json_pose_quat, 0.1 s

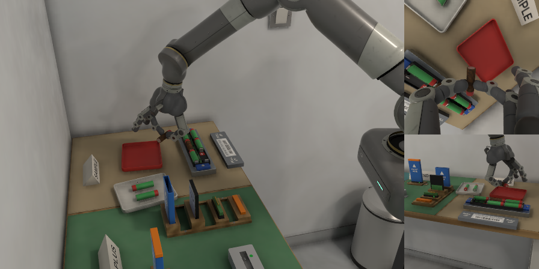R 688 -329 84, 19 -10 -98, 86 -46 21, 10, tips 0 -19 158, 30 95 176, 0 14 161, -30 94 176. Camera 527 795 715, 3 -87 -49, -100 -3 -1
{"arm": {"position": [0.688, -0.329, 0.084], "rotation": [0.089, 0.854, 0.510, 0.056], "gripper": 0.010, "thumb": [0.000, -0.019, 0.158], "index": [0.030, 0.095, 0.176], "middle": [0.000, 0.014, 0.161], "ring": [-0.030, 0.094, 0.176]}}

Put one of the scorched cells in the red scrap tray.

{"arm": {"position": [0.731, -0.343, 0.074], "rotation": [0.100, 0.912, 0.396, 0.042], "gripper": 0.000, "thumb": [0.000, -0.001, 0.146], "middle": [0.000, -0.015, 0.139]}}
